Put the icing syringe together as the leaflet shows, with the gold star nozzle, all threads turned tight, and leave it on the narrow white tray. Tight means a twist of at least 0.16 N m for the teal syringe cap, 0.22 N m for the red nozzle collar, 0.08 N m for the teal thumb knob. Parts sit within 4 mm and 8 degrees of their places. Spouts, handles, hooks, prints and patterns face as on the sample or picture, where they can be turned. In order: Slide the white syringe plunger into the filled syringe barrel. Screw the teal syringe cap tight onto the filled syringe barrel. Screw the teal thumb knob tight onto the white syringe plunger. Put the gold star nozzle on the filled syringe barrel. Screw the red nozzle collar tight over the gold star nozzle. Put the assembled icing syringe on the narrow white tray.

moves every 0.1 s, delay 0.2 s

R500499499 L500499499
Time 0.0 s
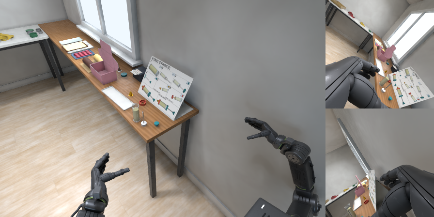C540 R598655401404516521517476596080t513490603i518589604m503590605r489590602l476588586e665721349 L463638344560516578580493440081t513510603i518411604m503411605r489410602l476412586e439690252

hold
R501496499e500497500 L500496499e500497500
R501492499e500493500 L501493499e500493500
R501488499e500489500 L501488499e500488500
R500484499e500484500 L501484499e500484500
R500480499e500480500 L500479499e500480500
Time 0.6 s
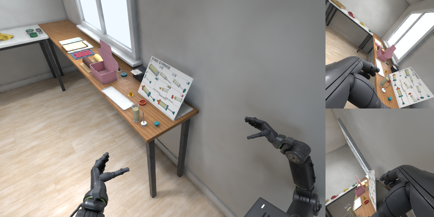C540 R598654401404516521517476596080t513490603i518589604m503590605r489590602l476588586e665720349 L463637344560516578580493440081t513510603i518411604m503411605r489410602l476412586e439689252

R500475499e500476500 L500475499e500477501
R501471499e500472500 L500472498e500473502
R501468499e501468501 L501468498e500471503
R501466499e502466501 L501466499e500470505
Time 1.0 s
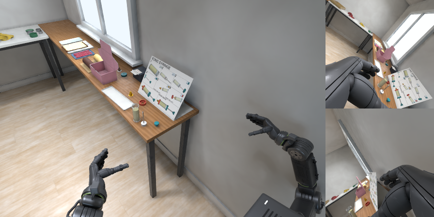C540 R598648401404516521517476596080t513490603i518589604m503590605r489590602l476588586e665714349 L463631344560516578580493440081t513510603i518411604m503411605r489410602l476412586e439683252

R500467499e502467501 L500466499e500470505
R500469499e501469501 L500469499e500471502
R500471499e500472500 L500471499e500473501
R500471498e500471500 L501471499e500472501
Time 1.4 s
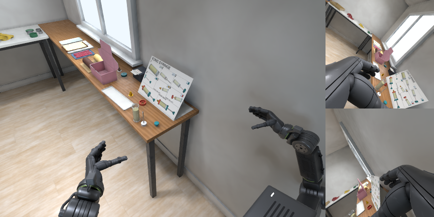C540 R598638401404516522517476595080t513490603i518589604m503590605r489590602l476588586e666704349 L463621344560516578580493440081t513510603i518411604m503411605r489410602l476412586e439674254

R501472498e500473500 L501472499e500472500
R501473499e500474500 L501473499e500473500
R501474499e499475500 L501474499e500474499
R500473499e500473500 L500473499e500473500
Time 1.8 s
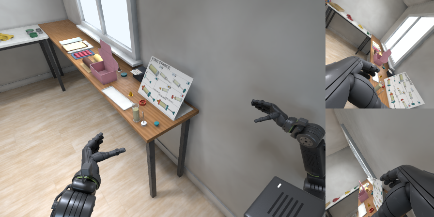C540 R598628401404516522517476596080t513490603i518589604m503590605r489590602l476588586e666695349 L463612344560516578580493440081t513510603i518411604m503411605r489410602l476412586e439665254

R500473499e500473500 L500473499e500474500
R500473499e500473500 L500473498e500474500
R500473499e500474500 L501473498e500474500
R500473499e500474500 L501473499e500474500
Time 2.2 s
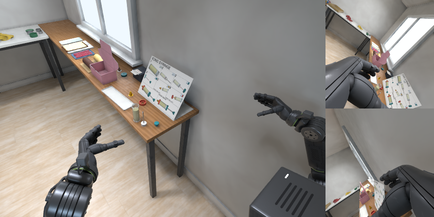C540 R598621401404516521517476596080t513490603i518589604m503590605r489590602l476588586e666686349 L463604344560516578580493440081t513510603i518411604m503411605r489410602l476412586e439656254

R501473498e500474500 L501473499e500473500
R501473498e500473500 L500473499e500474501
R501473498e500473500 L500473498e500474501
R500472499e500473500 L500472498e500474501
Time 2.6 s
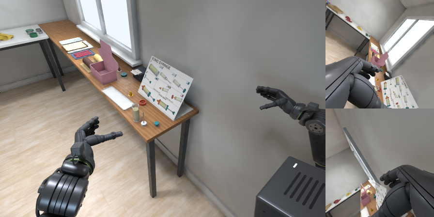C540 R598612401404516521517476596080t513490603i518589604m503590605r489590602l476588586e666678349 L463595344560516578580493440081t513510603i518411604m503411605r489410602l476412586e439648254

R500471499e500471500 L501471499e500472501
R500471499e500471500 L501471499e500471500
R501472499e500472500 L501472499e500472500
R501473499e500473500 L500473498e500473500
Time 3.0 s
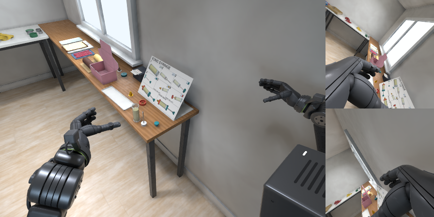C540 R598604401404516521517476596080t513490603i518589604m503590605r489590602l476588586e666669349 L463587344560516578580493440081t513510603i518411604m503411605r489410602l476412586e439639254

R501473499e500474500 L500473499e500474500
R500473499e500474500 L500473499e500474500
R500472498e500472500 L501472499e500473501
R500472498e500473500 L501472498e500473500
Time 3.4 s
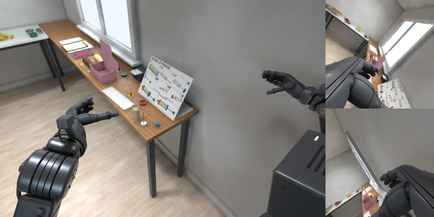C540 R598594401404516521517476596080t513490603i518589604m503590605r489590602l476588586e666660349 L463577344560516578580493440081t513510603i518411604m503411605r489410602l476412586e439630254

R501472498e500472500 L501472498e500473501
R501472499e500472500 L500472498e500473501
R501471499e500472500 L500471499e500472501
R500471499e500472500 L500472499e500472500
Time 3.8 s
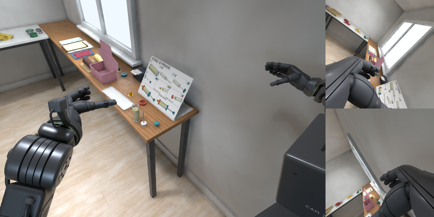C540 R598585401404516521517476596080t513490603i518589604m503590605r489590602l476588586e666651349 L463568344560516578580493440081t513510603i518411604m503411605r489410602l476412586e439621254

R500471499e500472500 L501471499e500471500
R500471498e500472500 L501471499e500472500
R501471498e500472500 L501471498e500472500
R501471498e500472500 L500471498e500472500
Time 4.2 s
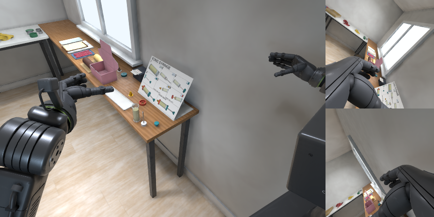C540 R598576401404516521517476596080t513490603i518589604m503590605r489590602l476588586e666642349 L463560344560516578580493440081t513510603i518411604m503411605r489410602l476412586e439612254

R501471499e500472500 L500471498e500472501
R501471499e500472500 L500471499e500472500
R500472499e500473500 L501472499e500472500
R500475499e499475499 L501474499e500473498
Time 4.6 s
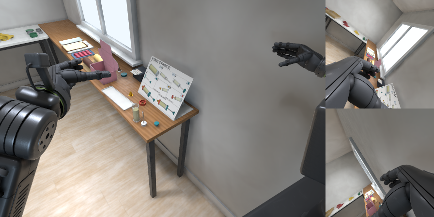C540 R598567401404516521517476596080t513490603i518589604m503590605r489590602l476588586e666633349 L463550344560516578580493440081t513510603i518411604m503411605r489410602l476412586e439603254

R500478499e498479498 L501478498e500474495
R501482498e498483498 L500482498e500479495
R501486498e499487499 L500486498e500485497
R501490498e500491500 L500491498e500491500
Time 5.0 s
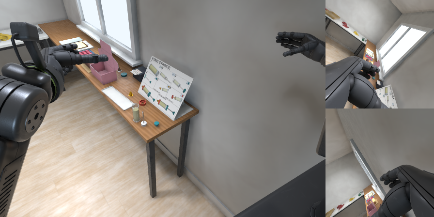C540 R598559401404516521517476596080t513490603i518589604m503590605r489590602l476588586e665625349 L463542344560516578580493440081t513510603i518411604m503411605r489410602l476412586e439594253

L501494499e500495501
Le500498501
hold
hold
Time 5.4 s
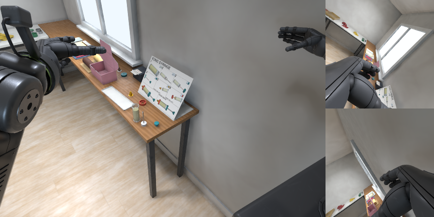C540 R598555401404516521517476596080t513490603i518589604m503590605r489590602l476588586e665622349 L463539344560516578580493440081t513510603i518411604m503411605r489410602l476412586e439590252

hold
B501502498
B503510491
B507521482
B508526478
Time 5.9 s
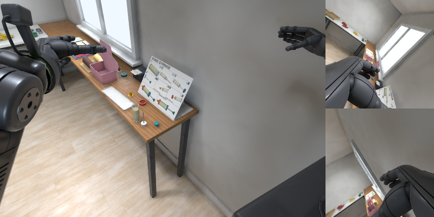C540 R598555401404516522517476595080t513490603i518589604m503590605r489590602l476588586e665621349 L463538344560516578580493440081t513510603i518411604m503411605r489410602l476412586e439590252

B506519485
hold
B501501499
hold
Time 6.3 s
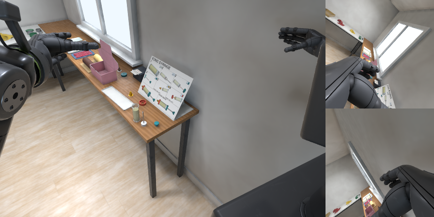C540 R596555399405516526522476595080t513490603i518589604m503590605r489590602l476588586e660621342 L459538348564516575577493437081t513510603i518411604m503411605r489410602l476412586e430590257

B501501497
B501503497
B501505496
B502506495
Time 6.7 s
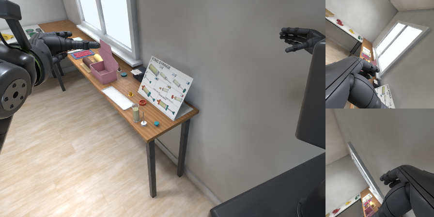C540 R598555398405516527523476594080t513490603i518589604m503590605r489590602l476588586e660622342 L461538348564516575577494436081t513510603i518411604m503411605r489410602l476412586e429590258

B502507494
B502508494
B502508494
B503508493
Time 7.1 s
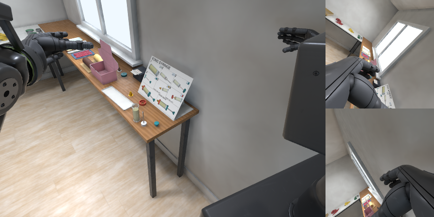C540 R594555397405516528524476594080t513490603i518589604m503590605r489590602l476588586e659621341 L456539349565516574576493435081t513510603i518411604m503411605r489410602l476412586e427590260

B503508492
B503509492
B503510492
B504511491
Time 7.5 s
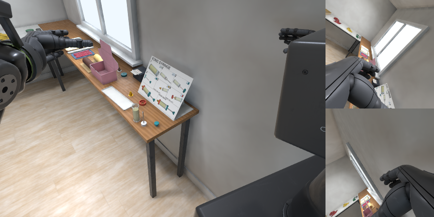C540 R595555396406516530526476594080t513490603i518589604m503590605r489590602l476588586e657621338 L456538351567516573574493433081t513510603i518411604m503411605r489410602l476412586e423590262

B504511491
B504511491
B503511491
B503511490
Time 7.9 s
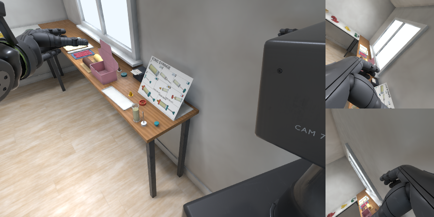C540 R593555395407516532528476593080t513490603i518589604m503590605r489590602l476588586e654621336 L453538353568516571573493432081t513510603i518411604m503411605r489410602l476412586e419590265

B503510490
B504510491
B504510491
B503511491
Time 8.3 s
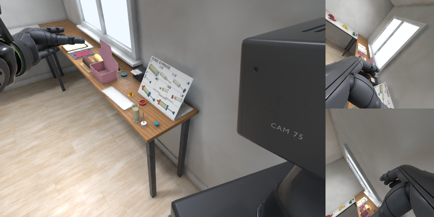C540 R592555393408516535531476592080t513490603i518589604m503590605r489590602l476588586e651621332 L451538356570516569571493430081t513510603i518411604m503411605r489410602l476412586e414590268

B503510491
B503509492
B503508493
B502508493
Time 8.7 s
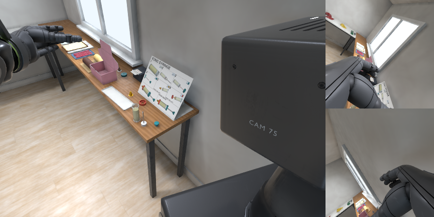C540 R591555393408516537533476591080t513490603i518589604m503590605r489590602l476588586e649621330 L449538358572516568569493428081t513510603i518411604m503411605r489410602l476412586e410590272

B502508494
B502507494
B502506495
B502505495
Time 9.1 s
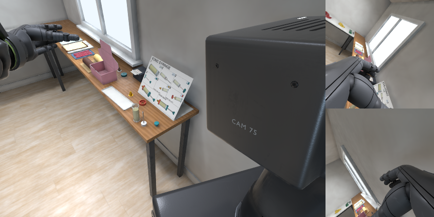C540 R590555391409516539535476591080t513490603i518589604m503590605r489590602l476588586e646621327 L448538360573516566568493427081t513510603i518411604m503411605r489410602l476412586e406590274

B502505496
hold
B501502498
B500502499
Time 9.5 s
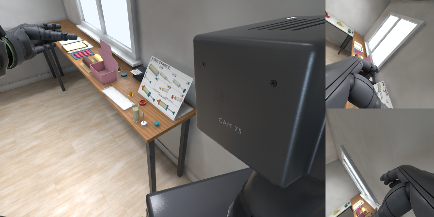C540 R589555391410516540536476590080t513490603i518589604m503590605r489590602l476588586e645621326 L446538361574516565566493426081t513510603i518411604m503411605r489410602l476412586e404590276

hold
hold
hold
hold
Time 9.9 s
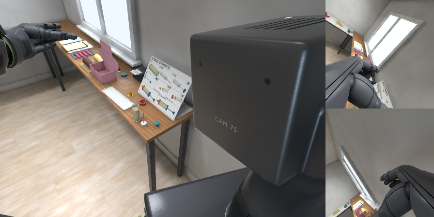C540 R589555391410516541536476590080t513490603i518589604m503590605r489590602l476588586e644621326 L446538362575516565566493425081t513510603i518411604m503411605r489410602l476412586e403590277

hold
hold
hold
hold
